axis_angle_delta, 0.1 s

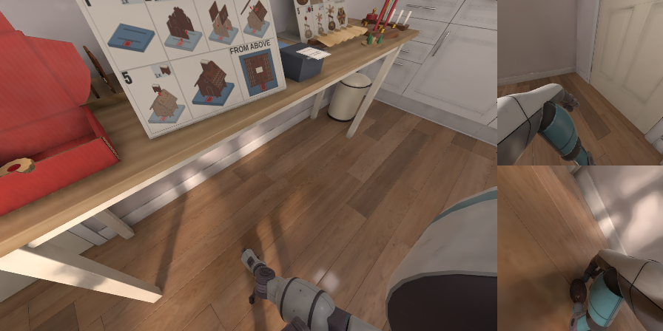R 483 -226 9, 8 -43 -90, 99 16 1, 30, tips 23 23 137, 24 93 139, 9 55 92. L 481 461 499, 53 -12 -84, -13 -99 5, 119, tips 21 14 152, 30 -130 154, 6 -130 154. Base. Camera 294 -46 1058, 53 -38 -76, -58 -81 0

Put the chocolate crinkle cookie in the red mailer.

right position: 0.0 0.0 -0.1; gripper: 2.8; thumb: 0.1 0.1 -0.1; index: 0.0 0.0 -0.1; middle: 0.0 0.0 -0.1
left position: 0.0 0.0 0.0; thumb: 0.0 0.0 0.0; index: 0.0 0.0 0.0; middle: 0.0 0.0 0.0
base: 0.0 0.0 0.0
